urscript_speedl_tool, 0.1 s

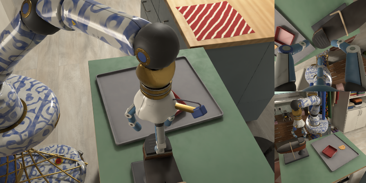R 50 511 309, 6 100 -3, -78 3 -63, 67, tips 0 -42 147, 36 21 147, -36 21 147. Camera 741, 1 76 65, 100 -2 0

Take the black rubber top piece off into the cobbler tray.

speedl(in_tool([-0.001, -0.027, -0.016, 0.02, -0.01, -0.15]), a=5)
rq_move(134)
set_thumb([0.000, 0.000, 0.000])
set_index([0.000, 0.000, 0.000])
set_middle([0.000, 0.000, 0.000])
